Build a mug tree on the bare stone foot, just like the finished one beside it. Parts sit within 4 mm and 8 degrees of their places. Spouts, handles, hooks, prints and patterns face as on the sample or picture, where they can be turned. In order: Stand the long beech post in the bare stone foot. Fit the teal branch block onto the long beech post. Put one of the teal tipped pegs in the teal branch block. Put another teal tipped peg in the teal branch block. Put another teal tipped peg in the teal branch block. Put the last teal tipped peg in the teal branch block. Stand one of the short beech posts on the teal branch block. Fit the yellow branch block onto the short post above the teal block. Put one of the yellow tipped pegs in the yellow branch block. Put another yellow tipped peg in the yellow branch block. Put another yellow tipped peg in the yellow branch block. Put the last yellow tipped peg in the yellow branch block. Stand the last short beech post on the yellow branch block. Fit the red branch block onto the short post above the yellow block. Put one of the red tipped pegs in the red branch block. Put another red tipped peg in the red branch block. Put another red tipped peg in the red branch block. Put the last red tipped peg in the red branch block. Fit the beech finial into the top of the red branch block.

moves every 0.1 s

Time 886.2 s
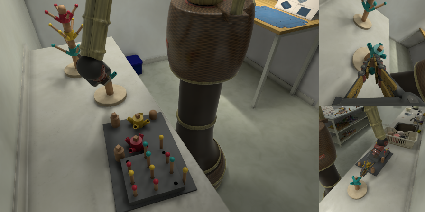C541 R436636452489567573570453554011e478496437

R504495501491499499517
R503496500493500499500
hold
hold
R502499500499500500500
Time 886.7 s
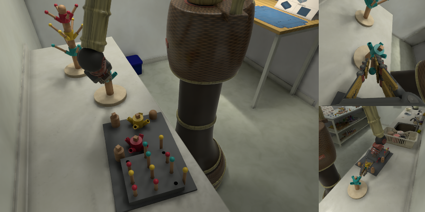C541 R436635452489572568569456557020e478491440

hold
hold
hold
R501497501
R501493496
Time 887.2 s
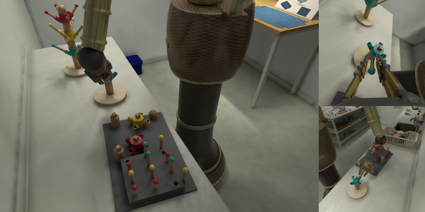C541 R437634452489572568569456558028e478490440

R502488491
R503482485
R504479483
R504477481
R504478482499500502500
